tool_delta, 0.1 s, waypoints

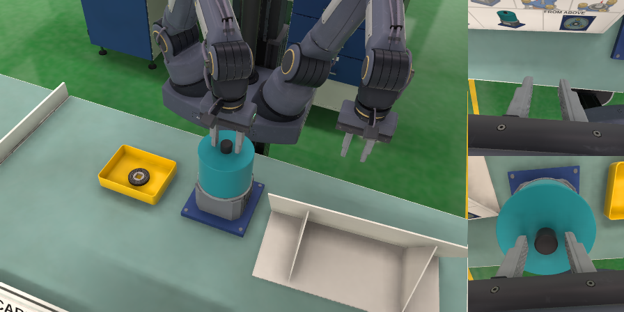R 15 696 662, 0 100 0, -94 0 35, 46. L 296 680 631, 0 100 0, -94 0 35, 32. Base. Camera 916, 3 74 67, 100 -4 0

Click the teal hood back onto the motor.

R500501478500500501500 L500500500500500500500 B500500500
